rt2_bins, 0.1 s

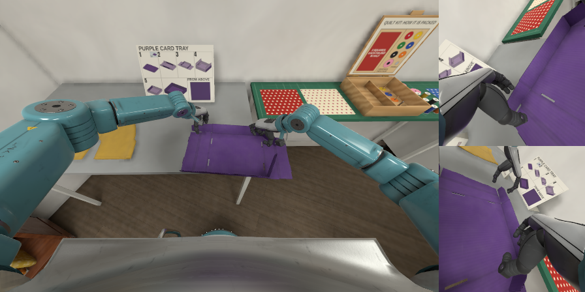R 514 -174 93, -1 0 -100, 78 63 0, 27, tips 17 18 106, 16 75 107, 6 43 74. L 607 86 76, -3 1 -100, -91 41 3, 63, tips 15 -8 124, 21 -86 125, 4 -86 125. Base. Head 0 55. Camera 124 0 600, 57 0 -82, 0 -100 0

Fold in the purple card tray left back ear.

0 128 128 128 128 128 128 183 128 128 128 128 128 128 128 128 128 133 134 128 128 129 140 88 128 128 128 128 128 128 128 128 128 128 128 128 128 128
